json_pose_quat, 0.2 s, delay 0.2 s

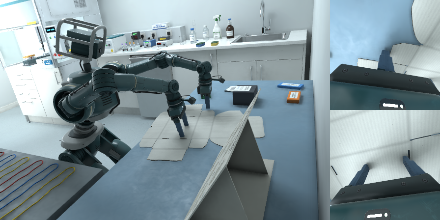R 523 -120 16, 17 0 -99, 0 -100 0, 96. L 606 128 22, 1 0 -100, 0 -100 0, 0. Base. Camera 792 -1138 546, -30 88 -37, 95 26 -15
{"right": {"position": [0.523, -0.120, 0.016], "rotation": [0.000, -0.996, -0.002, -0.084], "gripper": 0.096}, "left": {"position": [0.606, 0.128, 0.022], "rotation": [0.000, -1.000, 0.002, -0.004], "gripper": 0.000}, "base": [0.000, 0.000, 0.000]}

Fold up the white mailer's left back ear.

{"right": {"position": [0.518, -0.121, -0.002], "rotation": [-0.002, -0.998, -0.003, -0.070]}, "left": {"position": [0.608, 0.128, 0.009], "rotation": [0.001, -1.000, 0.002, -0.003]}}
